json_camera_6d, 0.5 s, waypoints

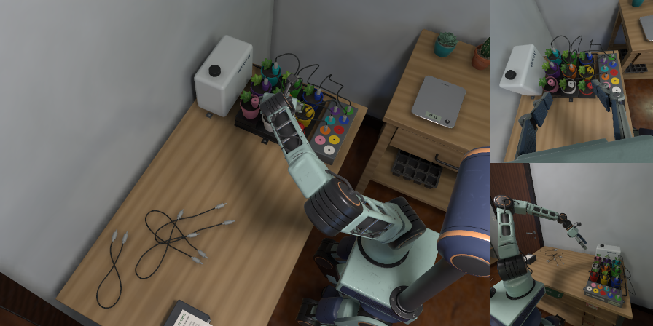R 116 -188 1464, 13 -17 98, 98 19 -9, 90. Base. Camera 1511, 0 -50 -87
{"arm": {"position": [0.116, -0.188, 1.464], "rotation": [0.171, -0.967, -0.190, 0.977, 0.191, -0.092], "gripper": 0.090}, "base": [0.000, 0.000, 0.000]}

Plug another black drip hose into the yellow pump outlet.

{"arm": {"position": [0.115, -0.187, 1.464], "rotation": [0.170, -0.967, -0.192, 0.977, 0.190, -0.093], "gripper": 0.090}, "base": [0.001, 0.058, 0.000]}
